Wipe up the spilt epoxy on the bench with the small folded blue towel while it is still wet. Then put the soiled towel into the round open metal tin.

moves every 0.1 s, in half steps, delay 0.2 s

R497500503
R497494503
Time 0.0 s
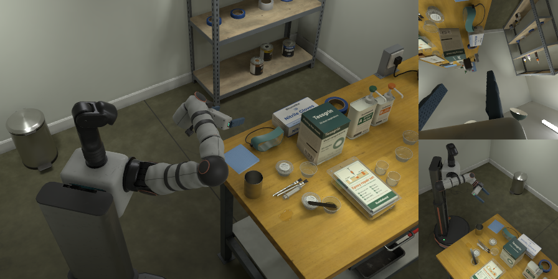C546 R500779554551550570419500558096e495748454

R496482501e503486501
R496468501e507472502
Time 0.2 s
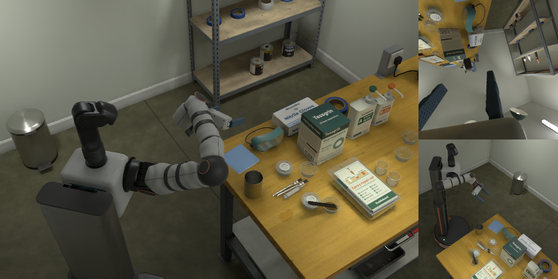C546 R500779555551550571419500558096e495748454

R494456502e503460501
R495446504e493450498
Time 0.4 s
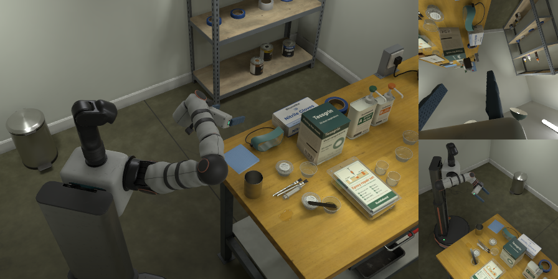C546 R500777554551550570419500558096e494747454

R497448503e495452498
R496458501e503464501
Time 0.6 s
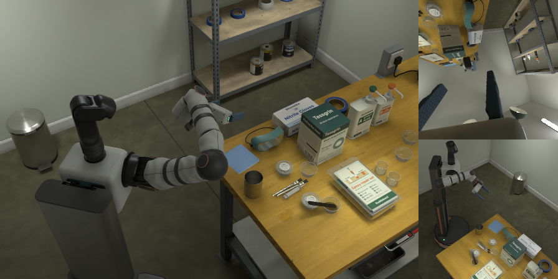C546 R500771554550550571419500558096e494742454

R497460503e504466501
R497462503e504466501
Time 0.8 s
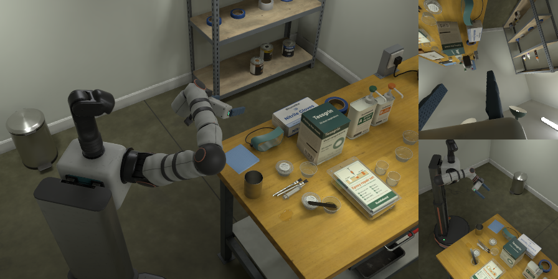C546 R500766554551550570419500558096e493736454

R497462503e504466501
R496462501e504468501
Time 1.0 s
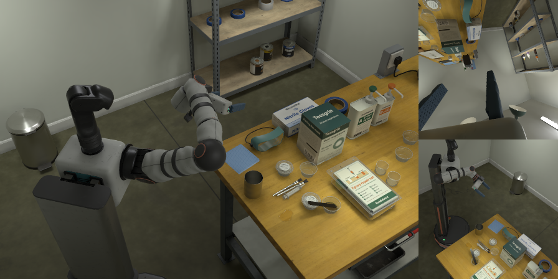C546 R500761555551550570419500558096e493731454

R496468501e511474502
Re517490506
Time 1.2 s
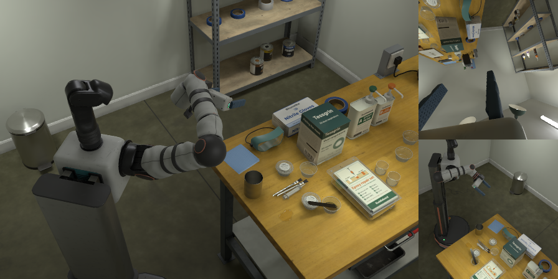C546 R500757555551550570419500558096e493727454

R497496503e512502504
hold
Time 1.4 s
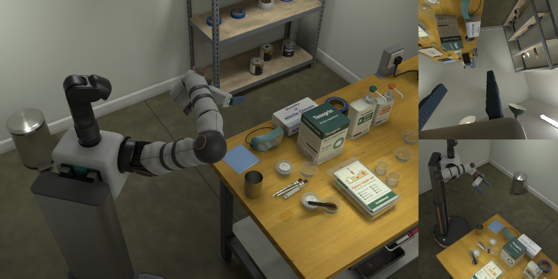C546 R500754554551550571419500558096e493723454

hold
hold
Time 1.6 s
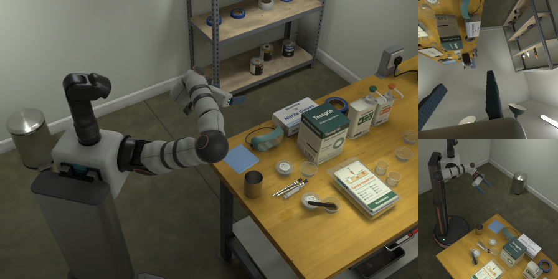C546 R500754555551550571419500558096e495723454

hold
R492500503
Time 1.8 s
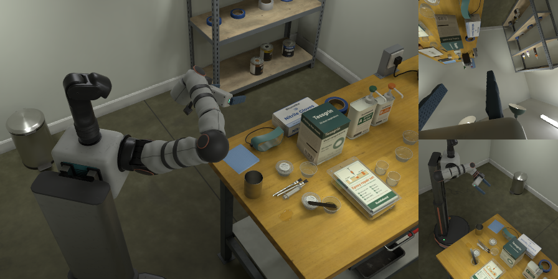C546 R500754555550550571419500558096e495723454

R486504507500498506500
R475510513504494516500
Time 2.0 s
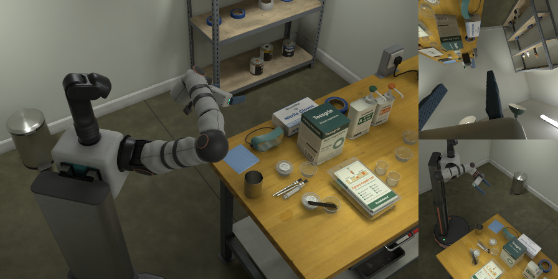C546 R500754554551550571419500558096e495723454

R460514519508492527500
R444518523507490538500
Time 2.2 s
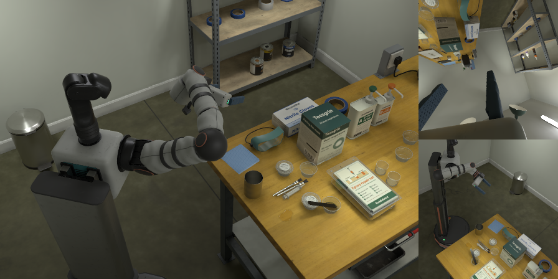C546 R499755555548551571418497557096e494722455

R427518527509488548500
R411510530513486559500
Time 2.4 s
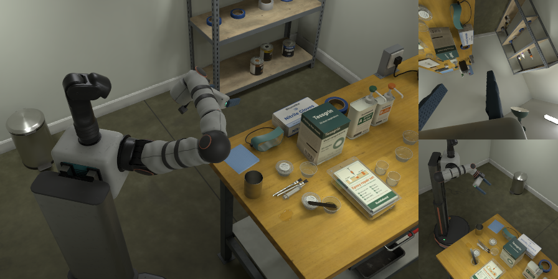C546 R494757557539554574417485554096e496725455

R401500532515486569500
R397486532517486581500
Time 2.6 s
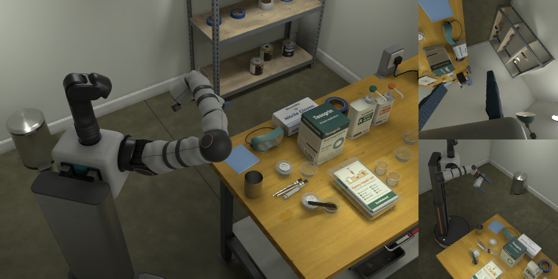C546 R486759560525558578420467550096e497725456

R395468532517490592500
R403444531516494603500
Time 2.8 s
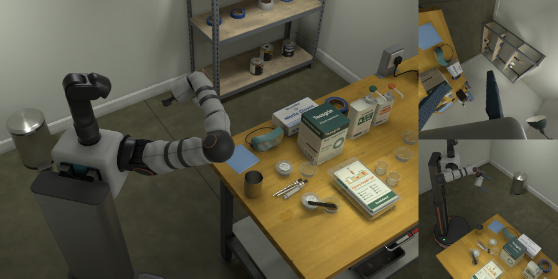C546 R475759563505557582430443544096e499727458

R420420531516498613500
R448398532518502623500
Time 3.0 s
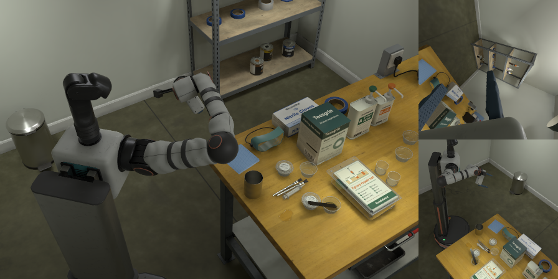C546 R464754566483550585455419538096e501730460

R489386534515510633500
R538388539510516639500
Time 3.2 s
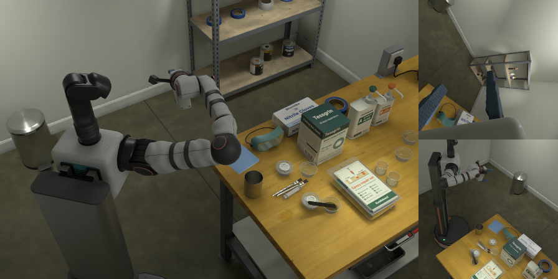C546 R456745569465533588495406533096e504734462

R589402544507522647500
R639436547503532652500
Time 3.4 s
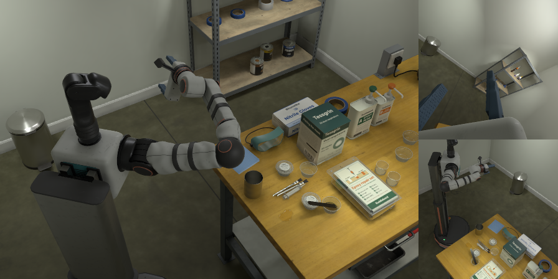C546 R457732573459509591544415529096e506740464

R679486547496540653500
R705550542489546655500
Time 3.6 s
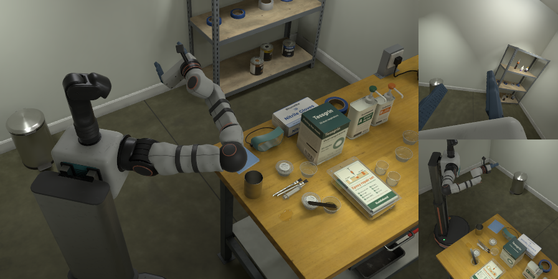C546 R469723578469488594585452522096e508747466

R711622529481552656500
R693694508472558655500
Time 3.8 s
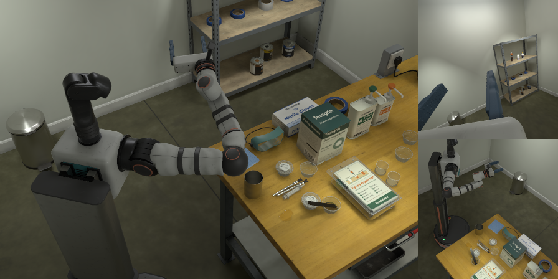C546 R490723583494480598599508508096e510754468

R655756482461564650500
R599802451451566646500
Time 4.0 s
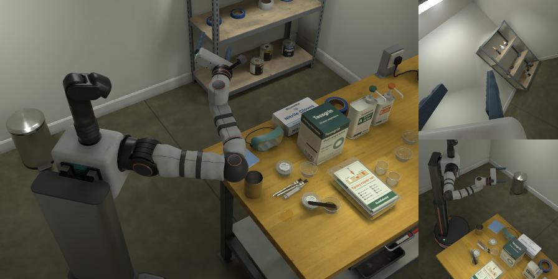C546 R513739586522494597577563486096e510762469

R545784437454556619500
R515710454472536574500
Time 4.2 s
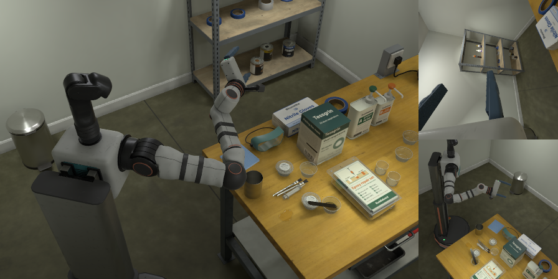C546 R529770583538527588526588461096e509772470

R501650480485520542500
R485632495489512529500
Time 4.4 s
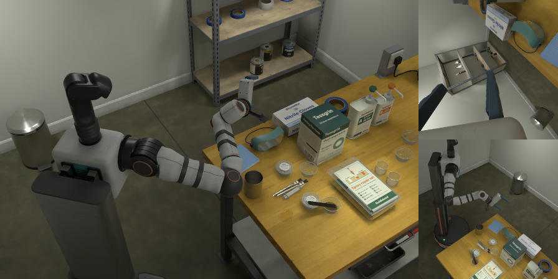C546 R533799577536555575483583447096e506781469

R467632502489508528500
R455626504488502519500
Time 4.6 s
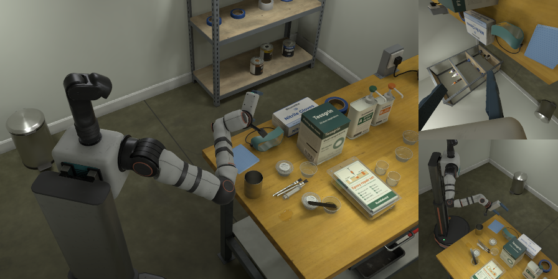C546 R533814576532563571469578446096e501793472

R467604502483488489500
R490574491476472453500
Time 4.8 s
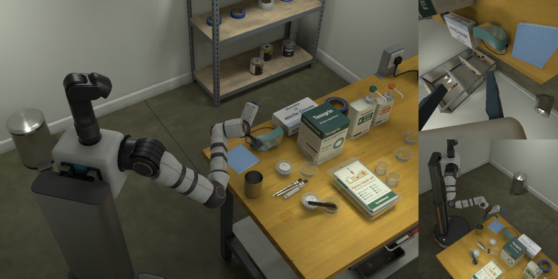C546 R529828576527569567460572443096e493804475

R505548485470464434500
R506536483467464433500
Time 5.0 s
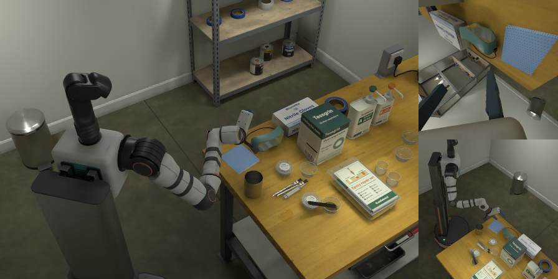C546 R526839576529571564471571435096e485811479

R501530485467466438500
R496524489465468445500
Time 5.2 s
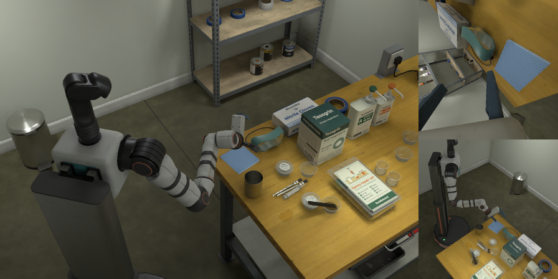C546 R527844574538569561499566425096e479815480

R490520491465470451500
R488518491467472457500
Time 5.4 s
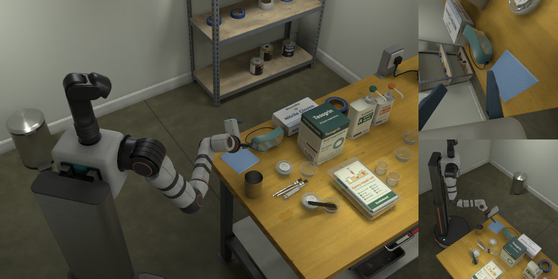C546 R527847573547567557523553419096e474818480

R486516492471474462500
R487512494473478467500
